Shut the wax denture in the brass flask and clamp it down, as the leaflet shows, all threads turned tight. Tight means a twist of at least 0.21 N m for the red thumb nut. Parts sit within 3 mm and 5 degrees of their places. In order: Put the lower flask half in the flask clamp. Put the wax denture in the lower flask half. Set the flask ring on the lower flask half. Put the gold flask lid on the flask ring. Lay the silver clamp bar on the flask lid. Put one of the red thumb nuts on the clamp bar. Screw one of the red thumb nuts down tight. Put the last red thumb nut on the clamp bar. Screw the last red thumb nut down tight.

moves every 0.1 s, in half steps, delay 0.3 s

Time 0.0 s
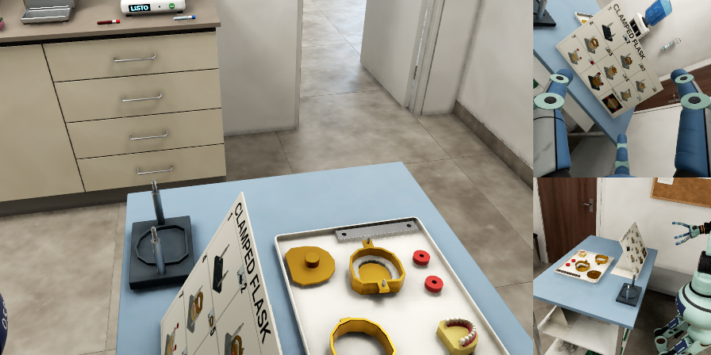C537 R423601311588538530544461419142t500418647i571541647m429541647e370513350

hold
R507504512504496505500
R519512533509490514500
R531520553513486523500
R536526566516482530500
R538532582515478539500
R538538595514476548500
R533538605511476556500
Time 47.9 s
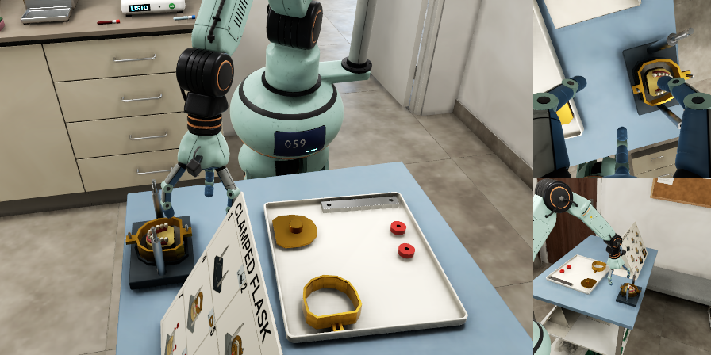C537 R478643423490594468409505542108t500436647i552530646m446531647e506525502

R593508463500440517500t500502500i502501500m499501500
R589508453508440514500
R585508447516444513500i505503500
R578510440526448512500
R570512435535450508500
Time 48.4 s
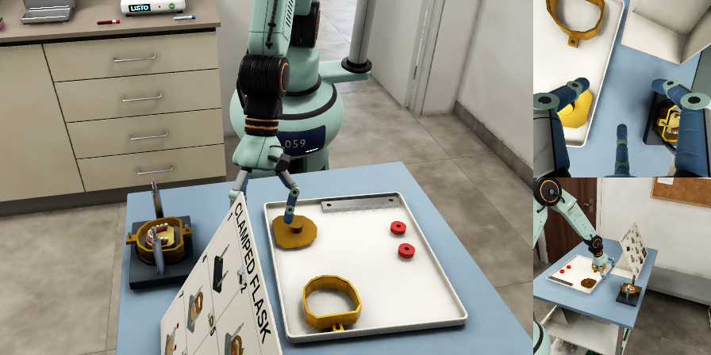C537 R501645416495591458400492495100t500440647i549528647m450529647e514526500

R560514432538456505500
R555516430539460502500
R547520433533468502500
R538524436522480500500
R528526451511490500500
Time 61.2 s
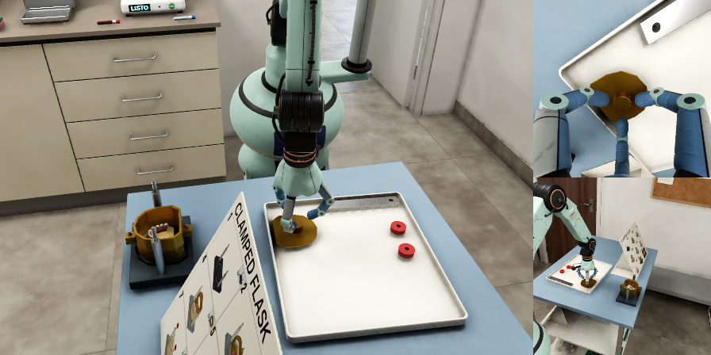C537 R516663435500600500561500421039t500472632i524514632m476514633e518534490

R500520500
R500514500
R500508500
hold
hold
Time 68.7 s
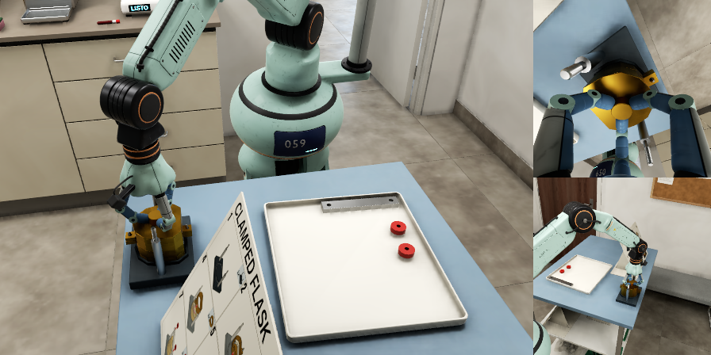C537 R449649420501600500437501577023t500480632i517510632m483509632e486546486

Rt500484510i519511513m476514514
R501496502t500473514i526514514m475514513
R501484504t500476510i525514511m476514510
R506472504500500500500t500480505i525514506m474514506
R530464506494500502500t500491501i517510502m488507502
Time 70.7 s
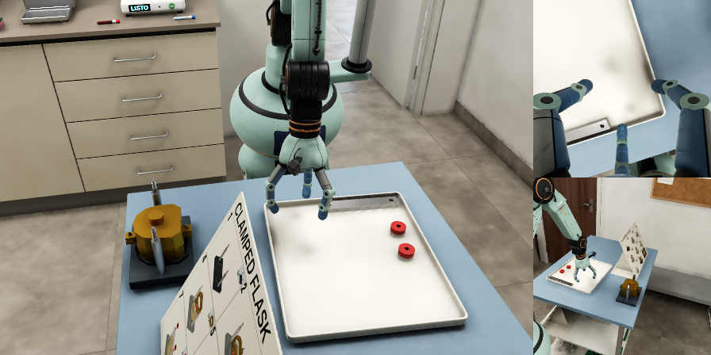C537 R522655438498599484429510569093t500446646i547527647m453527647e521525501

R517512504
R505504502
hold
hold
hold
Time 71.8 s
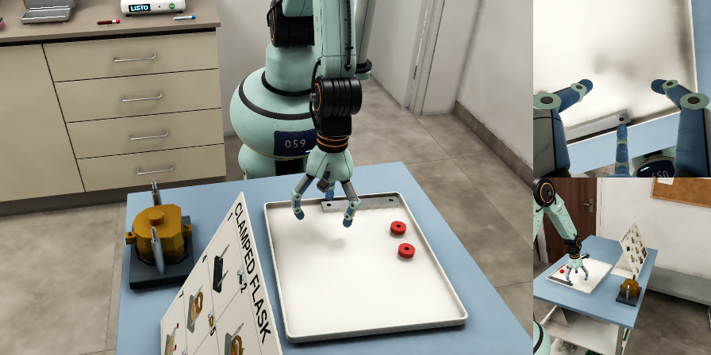C537 R531661440498600492427504569093t500446646i547527647m453527647e526529496

R500510500
R500508500
R500508500
R500500500
hold
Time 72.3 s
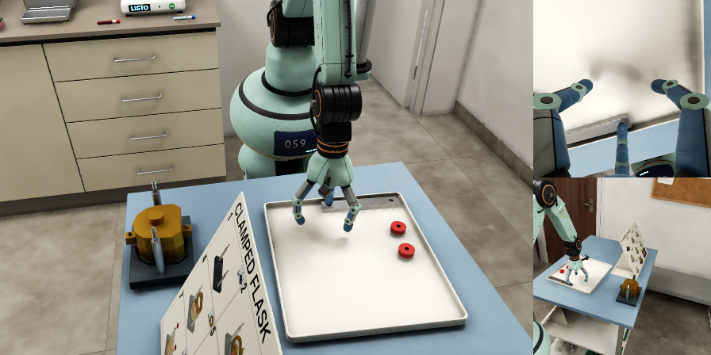C537 R531664441498600492427504568092t500446646i547527647m453527646e526530494

hold
hold
hold
hold
R498502501
R499504498500502500500
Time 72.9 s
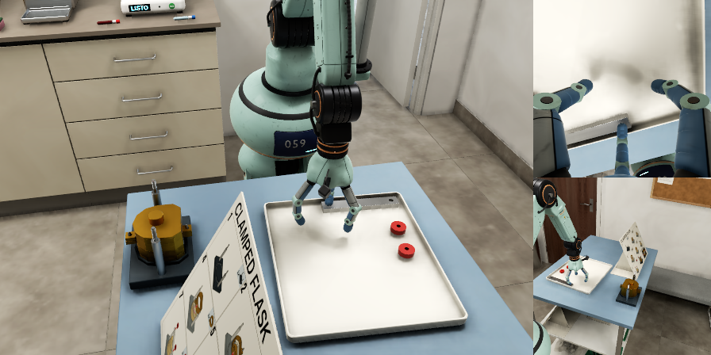C537 R531664441498600492427504568092t500446646i547527647m454527647e526530494

R496506484
R492504469
R489504459498500501500
R489504459
R489504459m505498501
R490502457m506498501
R491502459m507497501
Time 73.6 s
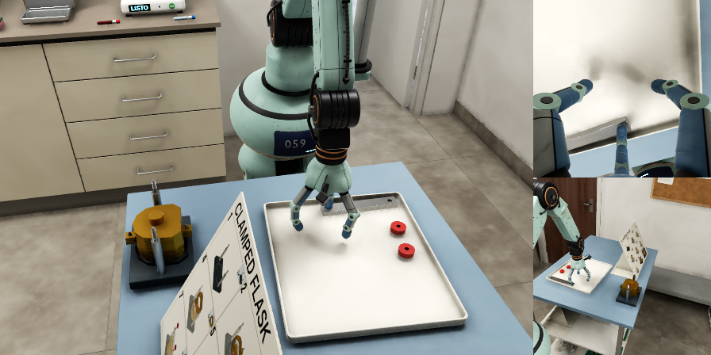C537 R530664434498600492427504568095t500446646i547527647m449528646e525533491

R491504459
R489504459m506498500
R490504461m506498500
R494504472
R496500484m505498501
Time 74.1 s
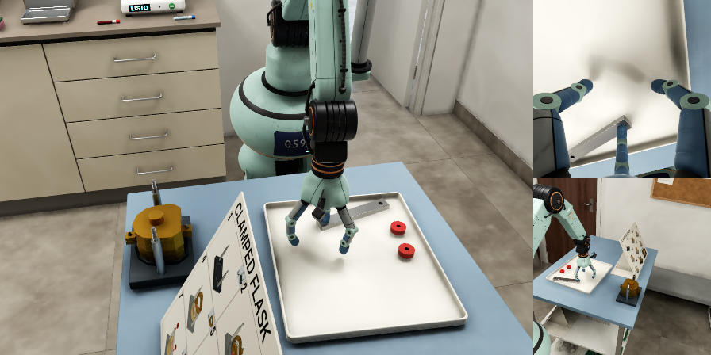C537 R527664424498600493427504568093t500446646i547527647m451528647e524538486

R497482493m505498501
R499468496
R500476500m502499500
R500492500m497501500
hold
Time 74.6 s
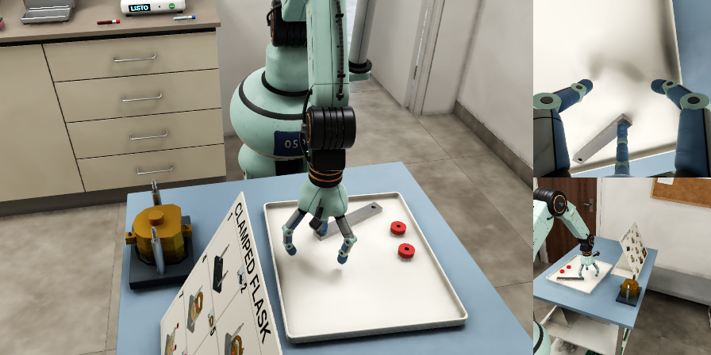C537 R526661419498600492427504568090t500446646i547527647m456526647e523538486

hold
R509500512502504499500t500506500i495497500m505497499
R518500525502506499500t500512498i490494497m510494496
R524500534502508499500t500512497i490494497m510494495
R528500541504512499500t500511493i490494492m511494490
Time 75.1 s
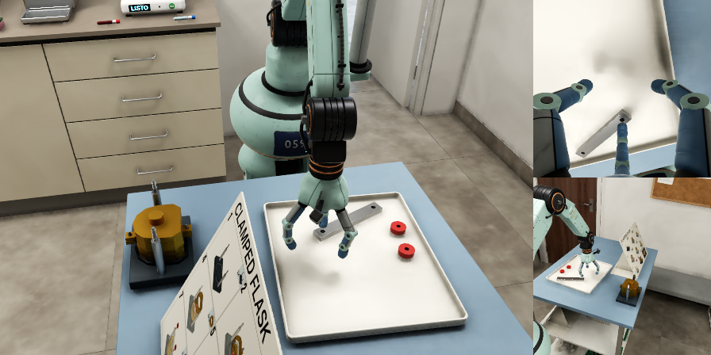C537 R527659420498600492428504569089t500447646i546527647m455526647e523537487

R533498547506514498500t500511490i490494488m505497494
R537500552506514498500t500506493i496497494m504498494
R540500555506516498500i496498495m503498495
R537500552506516498500
R532506544506512498500t500500499
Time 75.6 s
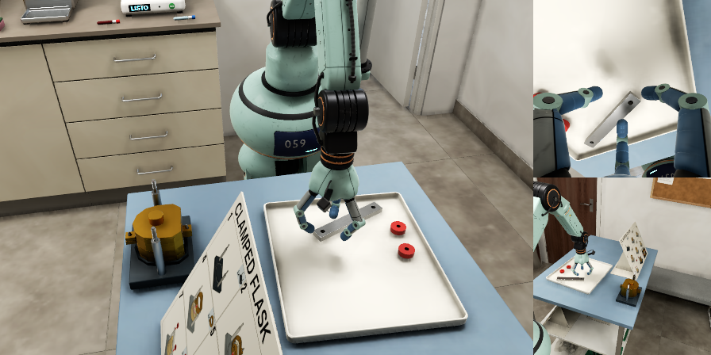C537 R534659430499600495435503576054t500465637i530517636m469518638e527533492

R524512534504510499500t500501498
R517520523504508499500t500502498
R512522515t500502502i496497498m504497498
R505522509t500500502i500500499m500500499
R501518504t500501499i500500499m500500499
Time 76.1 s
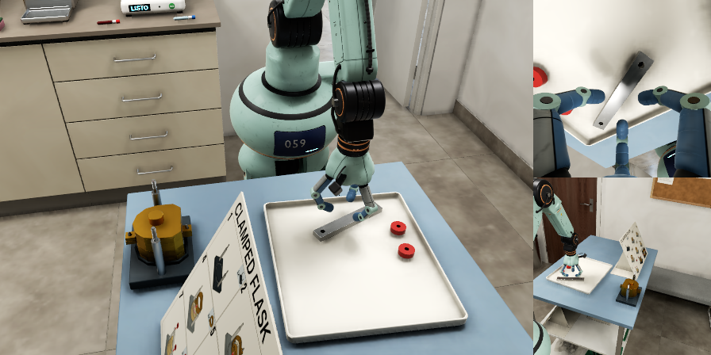C537 R542661442500600499445501583049t500466634i528516633m472516633e530531494

R500510500i502501501m498501501
R499504498t500501498
Rt500500499
hold
hold
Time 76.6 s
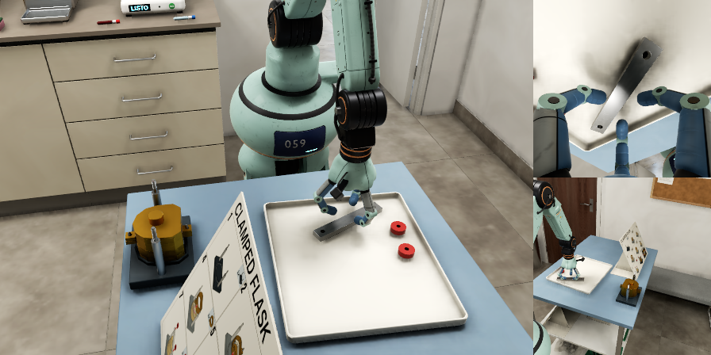C537 R543666444500600500445500584047t500468634i527516632m473516632e531533493

R500504500
R500510500
R498512501
R498512501
R500510500
R500510500
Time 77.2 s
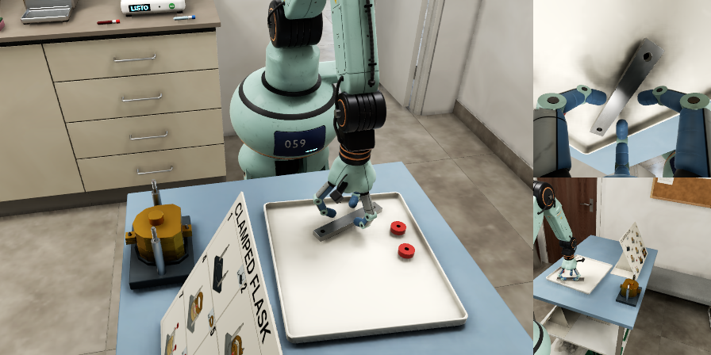C537 R543667443500600500445500584047t500468633i527516633m472516633e531534491

R500512500
R500512500
R500510500
R500508500
R500500500
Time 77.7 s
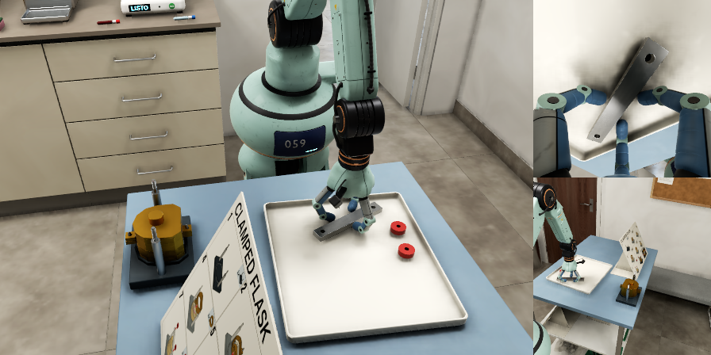C537 R543671443500600500445500584047t500468633i527516633m472516633e532536490

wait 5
Rt500502500i498499500m502499500
Rt500504500i496497500m504498500
Ri495497500m505498500
Ri495497500m505498500
Rt500506500i495498500m504497500
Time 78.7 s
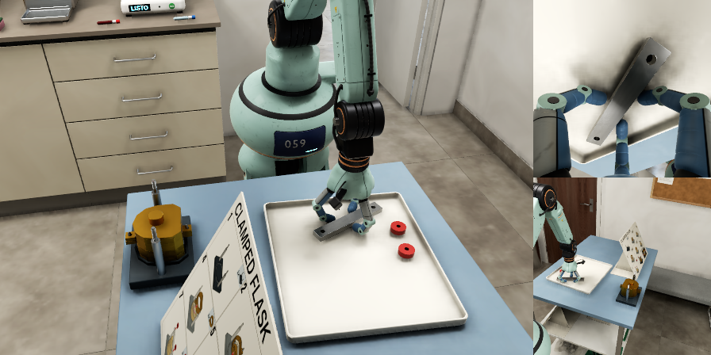C537 R543671443500600500445500584042t500471633i525514633m475515633e532536489

Ri499500500m504497500
Rt500500499i501500500m504497500
Rt500499499m505497499
Rm505496499
Rm505496500
hold
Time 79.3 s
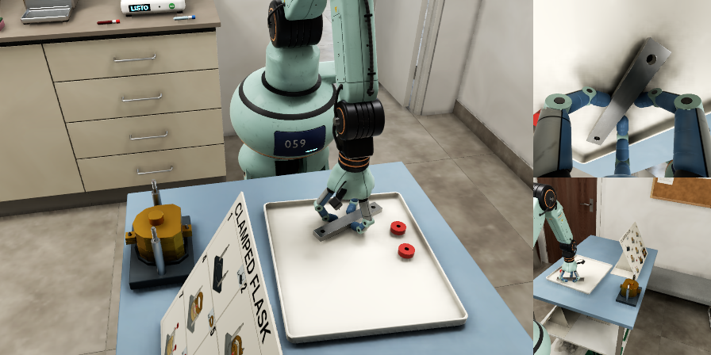C537 R543671444500600500445500584035t500473633i522513633m480512633e532536489

Rm505496500
Rt500502499i499499499m501498498
Rt500506498i494496497m506495496
Rt500510496i489494494m510493492
Rt500511495i488493493m512491491
Rt500511495i492494495
R500488500t500512495i495493497m507489494
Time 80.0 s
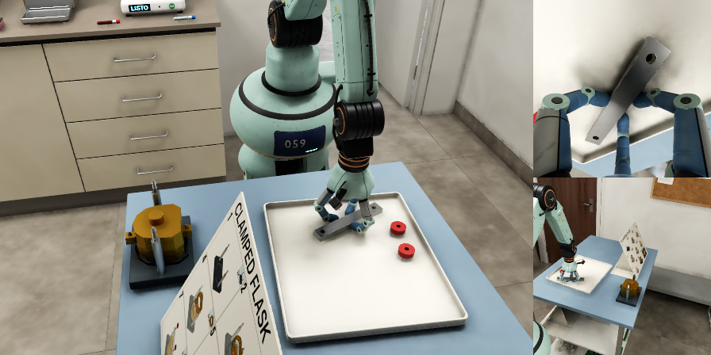C537 R543671443500600500445500584028t500473633i518511631m486511632e532536489

R499470498m505489495
R483458496t500512494i497493497
R460450491500496500500
R437450485502488499500t500512493i498492497m503488494
R418454480502478499500
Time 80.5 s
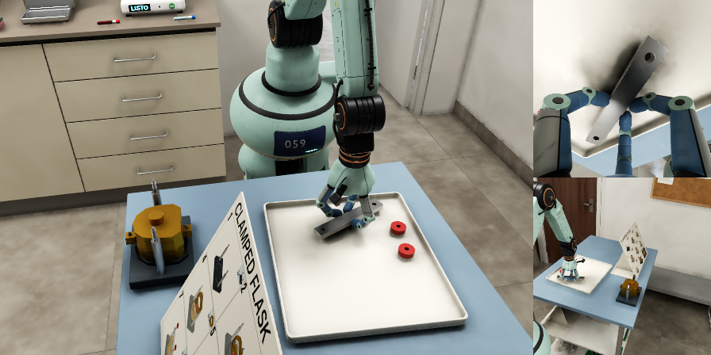C537 R542666443500600500445500584022t500474634i513511630m491511631e530533492

R406458478500470500500
R403458477500466500500
R403460477501462502500i499492497m502487494
R401462476501460502500
R403462477500458500500
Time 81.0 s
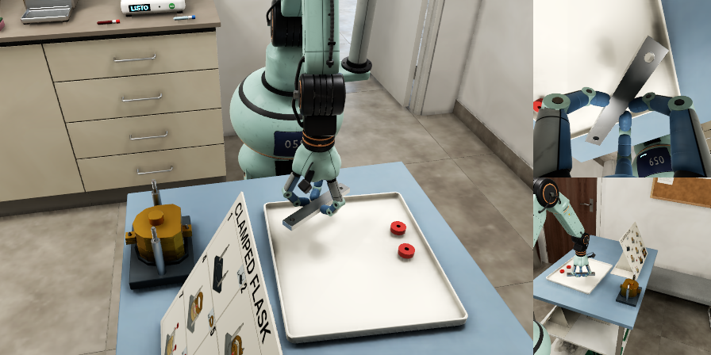C537 R517653437501600501426500567022t500473633i513511630m490511631e519528496

R401462476500456500500t500513492i501492498m501487495
R403464477498456501500
R401464476498454501500
R403466477501456502500
R399466476501458502500
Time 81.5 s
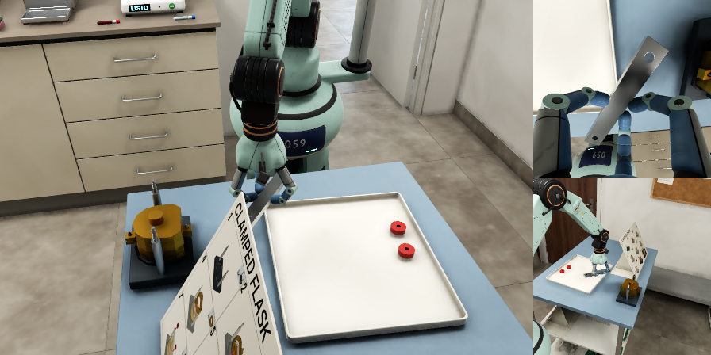C537 R490643430500600500405500533022t500473633i513510630m490510631e509528497

R401468476500460500500i502491498
R401470476500462500500
R401472476500466500500
R402476477498470501500
R410484478498478501500
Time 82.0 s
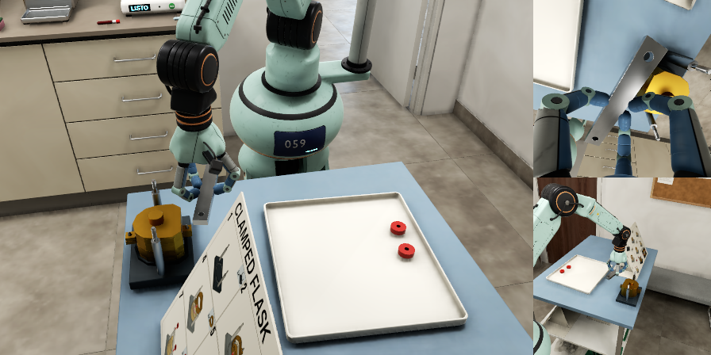C537 R466635424500600501400500498022t500473633i514510631m491510631e497533494

R423492482500488500500
R446506486
R467518493
R486516497t500514491m500488496
R497506499
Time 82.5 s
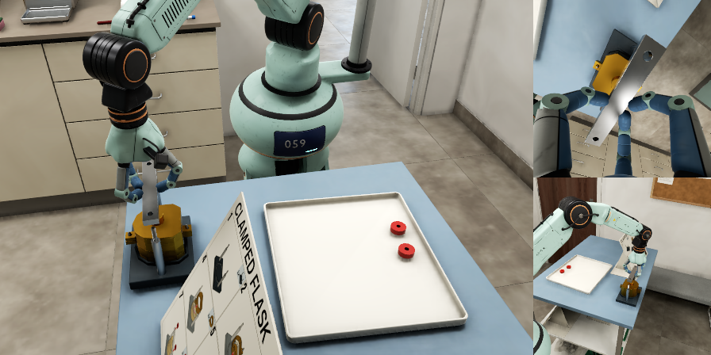C537 R444633418500600501402501481022t500473633i514510631m491510631e485543489

hold
hold
hold
R503498501498500501500
R508498503
